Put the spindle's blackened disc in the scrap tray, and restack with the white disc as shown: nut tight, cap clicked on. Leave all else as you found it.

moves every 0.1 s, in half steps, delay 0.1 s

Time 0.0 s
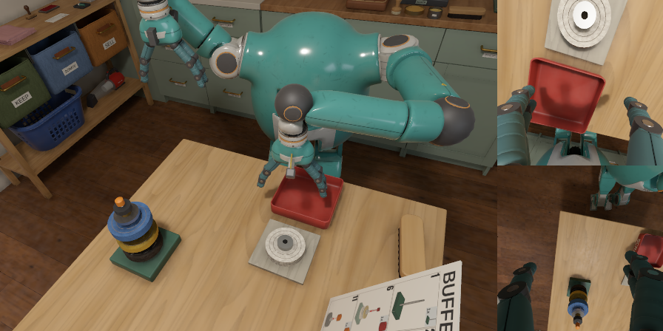C545 R447598424500600500598500480126t500425646i512574647m488574647e421559492 L514649381501600500402501520126t500575645i512426647m488426647e587605377

hold
R500492502e510486508 L500490500
R502474506498500500500e527456525 L500472502498500500500e500474510
R504454508496500500500e543428535 L500452502496500502500e502454518
R504444506496500502500e551416533 L502442502496500502500e503444526
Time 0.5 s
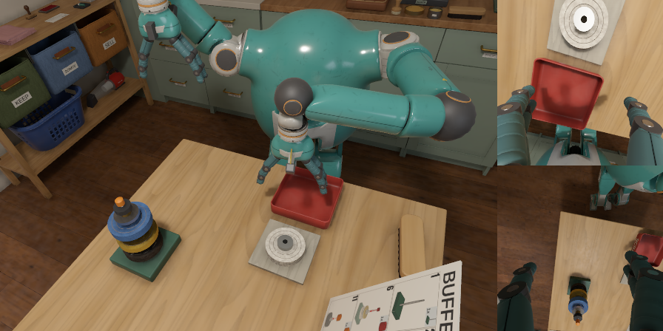C545 R447592425500600498598500480126t500425646i512574647m488574647e426550496 L514642381500600498402501520126t500575645i512426647m488426647e588599379

R502446504e551418525 L502444502498500500500e501442530
R500456500e534432513 L500456500e499446532
R496472494502500498500e516446500 L500474498502500500500e499456534
R496494488504500498500e508462488 L500498496504500500500e499476530
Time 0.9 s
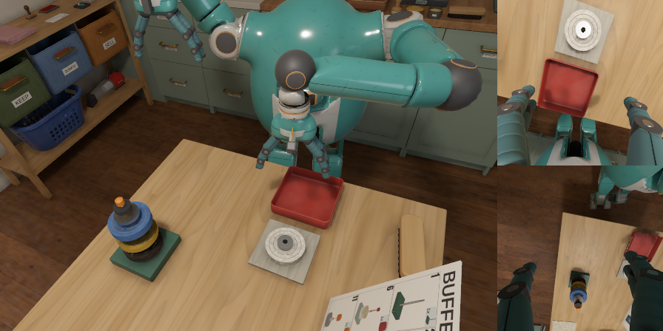C545 R447582426499600498598500480126t500425646i512574647m488574647e434535499 L514632381500600498402501520126t500575645i512426647m488426647e588587386

R498506488e502484486 L500512496504500500500
R498508492 L500514498
hold
L498490500498500500500
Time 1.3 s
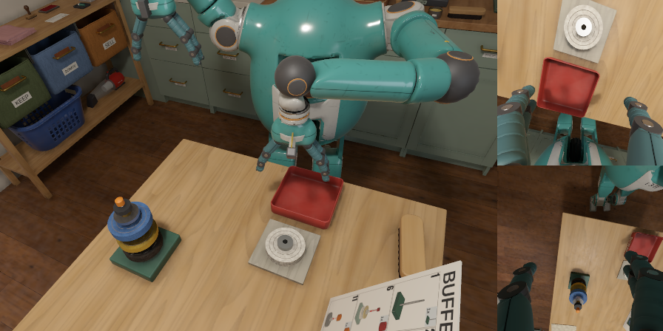C545 R447583424499600500598501480126t500425646i512574647m488574647e434533497 L514634380501600500402501520126t500575645i512426647m488426647e588587388

R502496504500500500500
R500498502
R494498500498500500500
R486494502496502500500
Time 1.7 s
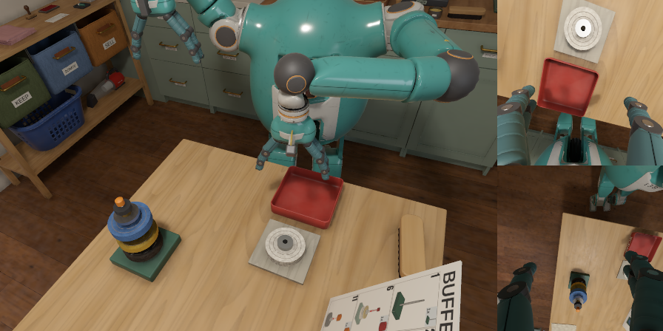C545 R446583424500600500598500480126t500425646i512574647m488574647e434533498 L514634381501600500402501520126t500575645i512426647m488426647e588587388

R478490505494504498500 L500498500
R468486507492504498500e488508520
R458484507492506498500e487510524
R450484509490506496500e481514526
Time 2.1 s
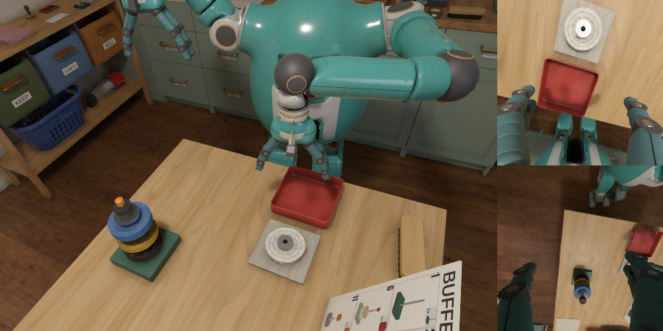C545 R440580425501600494597498477126t500425646i512574647m488574647e431535502 L514633381501600500402501520126t500575645i512426647m488426647e588587388

R442486511488506496500e473522529
R436486515488508496500e471526531
R430492516488508494500e469530529
R426496518488508494500
